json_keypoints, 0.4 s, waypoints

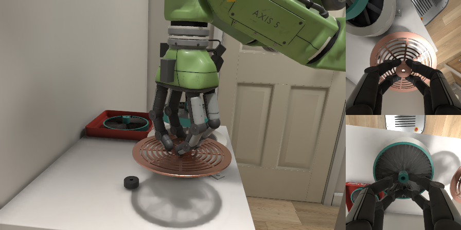R 467 -25 141, -1 -1 -100, 0 100 -1, 16, tips 19 -16 146, 18 17 146, -18 6 143, -18 -7 143. L 478 182 129, 0 0 -100, -71 71 0, 8, tips 18 12 145, 18 -12 145, -18 -11 144, -18 11 144. Base. Camera 515 586 298, -5 -96 -29, -100 3 5
{"right": {"points": [467.3, -23.7, 261.4, 466.7, -42.8, 141.5, 466.7, -6.4, 141.2], "thumb": [18.6, -15.7, 145.6], "index": [18.4, 16.7, 145.7], "middle": [-18.4, 6.3, 142.6], "ring": [-18.4, -7.0, 142.6]}, "left": {"points": [478.2, 181.6, 248.5, 468.3, 191.6, 128.6, 488.0, 172.0, 128.5], "thumb": [18.4, 11.7, 144.8], "index": [18.4, -12.1, 144.6], "middle": [-18.4, -11.2, 144.4], "ring": [-18.4, 11.3, 144.3]}, "base": [0.0, 0.0, 0.000]}

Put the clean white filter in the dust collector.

{"right": {"points": [467.2, -20.4, 250.7, 466.9, -31.1, 130.7, 466.9, -9.4, 130.7], "thumb": [18.5, -8.1, 142.5], "index": [18.4, 5.2, 141.5], "middle": [-18.4, 3.3, 141.1], "ring": [-18.4, -4.3, 140.9]}, "left": {"points": [478.1, 181.1, 248.9, 470.9, 188.5, 128.9, 485.1, 174.4, 128.9], "thumb": [17.3, 3.6, 141.5], "index": [21.4, 1.7, 138.0], "middle": [-15.4, -0.3, 139.5], "ring": [-15.4, -1.7, 139.1]}, "base": [0.2, -0.1, 0.000]}
